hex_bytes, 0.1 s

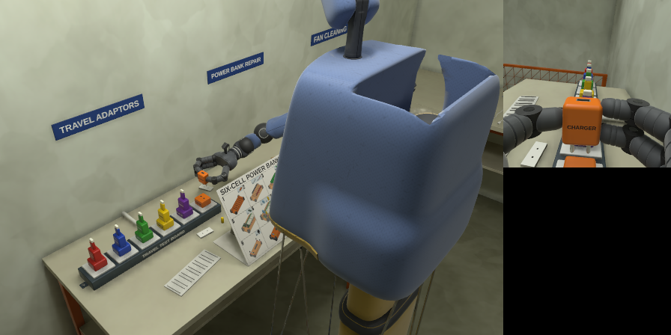R -214 955 1437, -67 12 -73, -74 -4 68, 33, tips 0 -33 159, 15 22 159, -15 22 159. Base. Camera 1134, -1 54 84, 100 1 0

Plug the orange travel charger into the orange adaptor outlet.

78980481780A835821E0B800800800800800800800800800800800800
